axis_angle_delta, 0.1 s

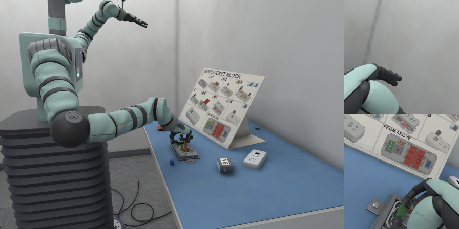R 463 -251 13, 1 34 -94, 100 -3 0, 10, tips 15 24 90, 15 54 92, 6 38 52. L 404 355 498, 84 -33 -42, -34 -94 7, 81, tips 13 10 103, 18 -89 104, 3 -89 105. Base. Camera 248 -1066 373, 21 94 -28, 98 -22 -1

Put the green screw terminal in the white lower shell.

right position: 0.0 0.0 0.0; gripper: 0.8; index: 0.0 0.0 0.0; middle: 0.0 0.0 0.0
left position: 0.0 0.0 0.0; rotation: -0.68 -0.73 0.00 0.1
base: 0.0 0.0 0.0
